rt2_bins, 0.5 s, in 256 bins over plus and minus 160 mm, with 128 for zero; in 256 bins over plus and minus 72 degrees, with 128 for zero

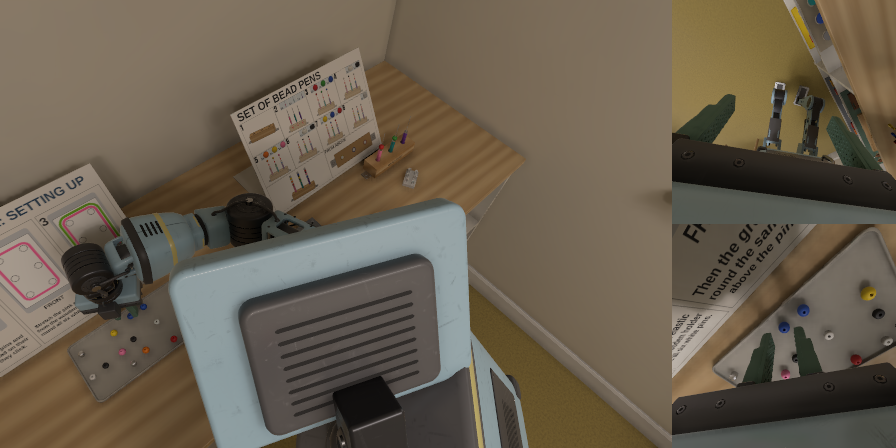R 620 -261 821, 1 0 -100, -96 -29 -1, 25. L 339 135 1044, 0 0 -100, 0 -100 0, 110. Base. Camera 216 66 1741, -4 -55 -83, -100 -5 8

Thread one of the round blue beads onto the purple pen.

0 128 128 112 128 128 128 198 128 128 128 128 128 128 0 128 128 128
